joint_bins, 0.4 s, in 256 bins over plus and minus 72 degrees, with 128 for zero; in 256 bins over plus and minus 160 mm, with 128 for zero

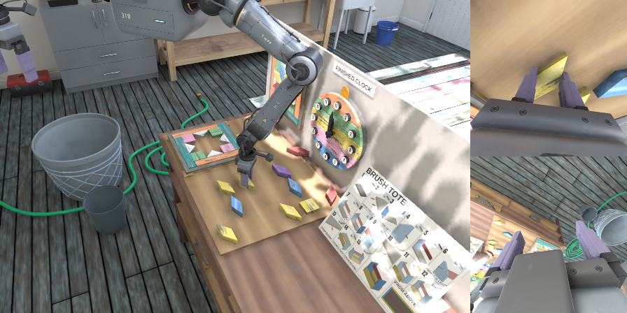R joints 129 11 -119 83 -75 41 158, 529 -77 635, 0 0 -100, 0 -100 0, 94. L joints 4 66 -92 99 -4 -34 5, 60 370 43, 0 0 -100, 100 5 0, 39. Torso joints 755. Base. Camera 1057 757 1034, -71 -31 -63, -41 91 1

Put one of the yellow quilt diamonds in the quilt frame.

128 128 128 128 128 128 128 255 127 138 128 146 129 120 127 76 128 128 128 128
